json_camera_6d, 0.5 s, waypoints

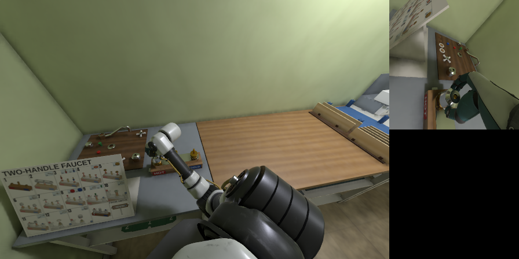R -203 139 686, -1 74 67, -91 -28 30, 44, tips 15 18 124, 23 77 125, 6 76 125, -10 43 56, -22 42 51. Base. Head -48 42. Camera 689, 0 -74 -67
{"arm": {"position": [-0.203, 0.139, 0.686], "rotation": [-0.415, 0.610, -0.675, -0.910, -0.283, 0.304], "gripper": 0.044, "thumb": [0.015, 0.018, 0.124], "index": [0.023, 0.077, 0.125], "middle": [0.006, 0.076, 0.125], "ring": [-0.010, 0.043, 0.056], "little": [-0.022, 0.042, 0.051]}, "base": [0.000, 0.000, 0.000], "head": [-0.837, 0.733]}

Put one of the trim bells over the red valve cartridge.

{"arm": {"position": [-0.204, 0.146, 0.692], "rotation": [-0.415, 0.610, -0.675, -0.910, -0.283, 0.304], "gripper": 0.029, "thumb": [0.016, 0.030, 0.122], "index": [0.023, 0.071, 0.124], "middle": [0.006, 0.072, 0.124], "ring": [-0.010, 0.044, 0.056], "little": [-0.022, 0.042, 0.051]}, "base": [0.000, 0.000, 0.000], "head": [-0.835, 0.733]}
